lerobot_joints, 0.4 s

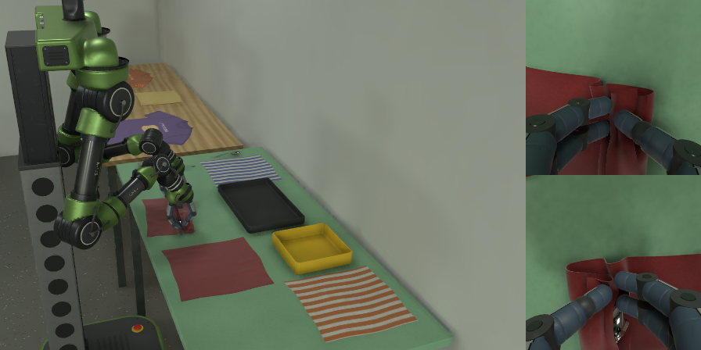R joints -38 -29 136 -28 -78 -136, 303 -112 28, 1 0 -100, -99 13 -1, 2, tips 0 -10 144, 12 10 145, -12 9 145. L joints -31 -27 135 -17 -73 -153, 322 111 27, 0 0 -100, 100 -8 0, 2, tips 0 9 143, 12 -10 145, -12 -10 145. Torso joints 637. Base. Camera -42 -1776 1014, 32 84 -43, 94 -35 3
{"right_j1.pos": -38.1, "right_j2.pos": -28.7, "right_j3.pos": 136.5, "right_j4.pos": -28.0, "right_j5.pos": -78.3, "right_j6.pos": -136.2, "right_grip.pos": 2, "right_thumb_x.pos": 0.0, "right_thumb_y.pos": -9.8, "right_thumb_z.pos": 143.7, "right_index_x.pos": 11.5, "right_index_y.pos": 9.6, "right_index_z.pos": 145.5, "right_middle_x.pos": -11.5, "right_middle_y.pos": 9.2, "right_middle_z.pos": 145.2, "left_j1.pos": -31.1, "left_j2.pos": -26.8, "left_j3.pos": 135.3, "left_j4.pos": -17.4, "left_j5.pos": -72.6, "left_j6.pos": -153.4, "left_grip.pos": 2, "left_thumb_x.pos": 0.0, "left_thumb_y.pos": 9.4, "left_thumb_z.pos": 143.2, "left_index_x.pos": 11.5, "left_index_y.pos": -9.9, "left_index_z.pos": 145.1, "left_middle_x.pos": -11.5, "left_middle_y.pos": -9.8, "left_middle_z.pos": 144.9, "t1.pos": 636.9, "forward.pos": 0.0, "left.pos": 0.0, "turn_left.pos": 0.0}

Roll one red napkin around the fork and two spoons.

{"right_j1.pos": -38.4, "right_j2.pos": -28.9, "right_j3.pos": 136.6, "right_j4.pos": -28.2, "right_j5.pos": -78.3, "right_j6.pos": -135.8, "right_grip.pos": 15, "right_thumb_x.pos": 0.0, "right_thumb_y.pos": -19.4, "right_thumb_z.pos": 145.9, "right_index_x.pos": 11.5, "right_index_y.pos": 18.2, "right_index_z.pos": 146.8, "right_middle_x.pos": -11.5, "right_middle_y.pos": 17.2, "right_middle_z.pos": 146.2, "left_j1.pos": -31.3, "left_j2.pos": -27.2, "left_j3.pos": 135.6, "left_j4.pos": -17.5, "left_j5.pos": -72.5, "left_j6.pos": -153.1, "left_grip.pos": 16, "left_thumb_x.pos": 0.0, "left_thumb_y.pos": 19.3, "left_thumb_z.pos": 145.2, "left_index_x.pos": 11.5, "left_index_y.pos": -17.6, "left_index_z.pos": 146.5, "left_middle_x.pos": -11.5, "left_middle_y.pos": -17.4, "left_middle_z.pos": 146.8, "t1.pos": 636.9, "forward.pos": 0.0, "left.pos": -0.1, "turn_left.pos": 0.0}
